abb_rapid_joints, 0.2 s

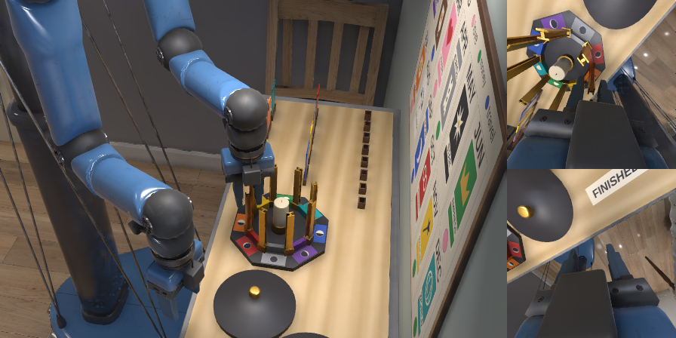R joints 40 -7 118 0 -111 -21, 310 -410 115, 0 0 -100, -34 -94 0, 54. L joints -52 22 85 0 -106 -16, 384 -167 134, 1 -1 -100, -93 -38 0, 28. Torso joints 840. Base. Camera 544 -963 989, -13 71 -69, 98 18 0
T_ROB_R: MoveAbsJ [40.4,-7.3,118.3,0.1,-111.0,-20.7], vmax, fine, tool0;
T_ROB_R: g_MoveTo 54.2;
T_ROB_L: MoveAbsJ [-51.6,22.2,84.5,-0.1,-106.2,-16.1], vmax, fine, tool0;
T_ROB_L: g_MoveTo 28.3;
Set_torso [839.9];
Set_base [0.0,0.0,0.0];

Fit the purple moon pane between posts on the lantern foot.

T_ROB_R: MoveAbsJ [40.3,-7.4,118.5,0.0,-111.0,-20.6], vmax, fine, tool0;
T_ROB_L: MoveAbsJ [-50.6,18.4,98.0,-0.4,-112.2,-18.2], vmax, fine, tool0;
T_ROB_L: g_MoveTo 18.3;
Set_base [0.1,0.1,0.0];
